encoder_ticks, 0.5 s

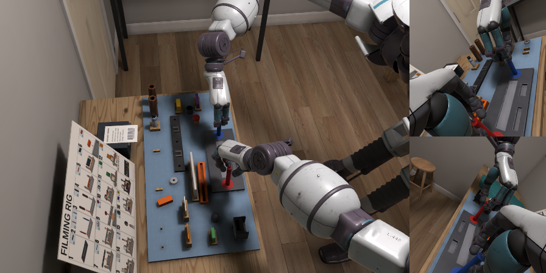R joints 121 56 -99 111 114 -47 -42, 647 -113 114, 2 9 -100, 9 99 9, 17, tips 21 39 153, 34 77 154, 9 77 155. L joints 134 56 -114 124 69 -37 32, 645 102 117, 5 -7 -100, -68 73 -8, 17, tips 22 -39 153, 34 -76 155, 9 -77 154. Torso joints 405. Base. Camera 828 760 1167, -9 -60 -79, -99 13 1
3424,2685,920,3314,3345,1514,1574,17,21,39,153,34,77,154,9,77,155,3570,2689,746,3460,2828,1628,2412,17,22,-39,153,34,-76,155,9,-77,154,405,0,0,2048

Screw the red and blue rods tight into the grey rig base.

3373,2572,994,3150,3509,1195,1133,17,21,39,153,34,76,154,9,77,155,3496,2624,831,3541,2545,1253,3011,17,22,-40,153,34,-76,155,9,-77,154,404,0,0,2048
